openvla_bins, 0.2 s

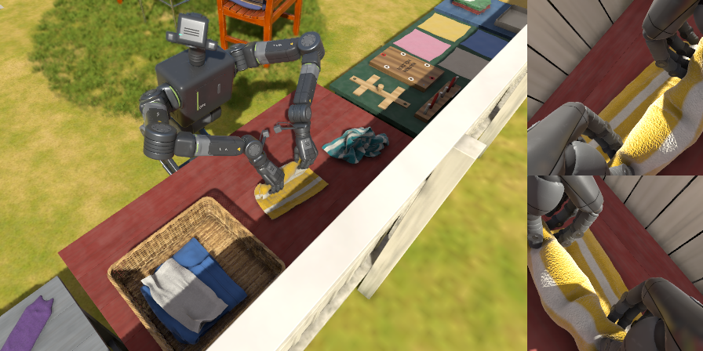R 32 35 1373, -12 53 84, 91 40 -13, 13, tips 17 32 124, 21 61 125, 4 60 126, -13 56 122, -27 56 110. L 147 -44 1437, -11 53 84, -43 -79 44, 11, tips 19 -27 125, 21 -54 126, 8 -52 127, -13 -48 122, -28 -49 109. Base. Camera 1951, 2 -61 -79

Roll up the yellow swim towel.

127 126 128 133 123 132 0 128 128 128 128 127 129 129 127 129 128 128 128 128 128 128 127 127 128 134 122 133 0 129 127 128 128 128 128 128 128 128 128 128 128 128 128 128 128 128 128
